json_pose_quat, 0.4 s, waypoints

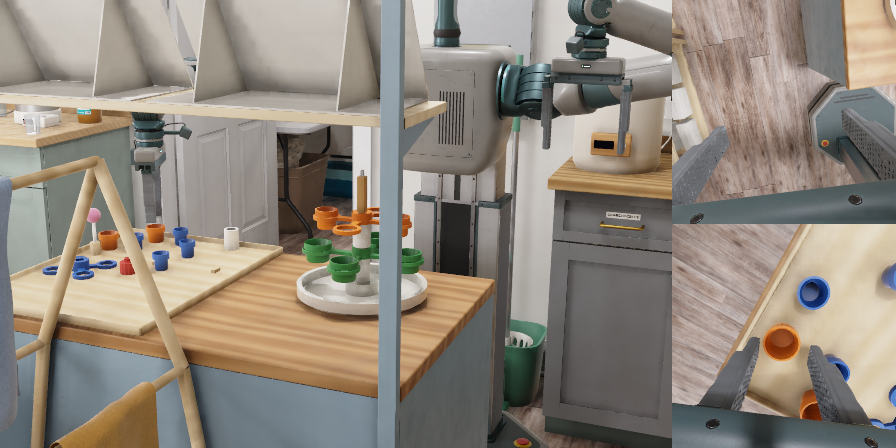R 459 -584 74, 0 0 -100, 92 40 0, 55. L 427 399 304, 0 0 -100, 0 -100 0, 128. Base. Camera 2226 709 618, -88 -41 -26, -42 91 0
{"right": {"position": [0.459, -0.584, 0.074], "rotation": [0.000, 0.548, 0.836, 0.000], "gripper": 0.055}, "left": {"position": [0.427, 0.399, 0.304], "rotation": [0.000, -1.000, -0.001, 0.001], "gripper": 0.128}, "base": [0.000, 0.000, 0.000]}

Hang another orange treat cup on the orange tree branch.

{"right": {"position": [0.455, -0.584, 0.046]}}
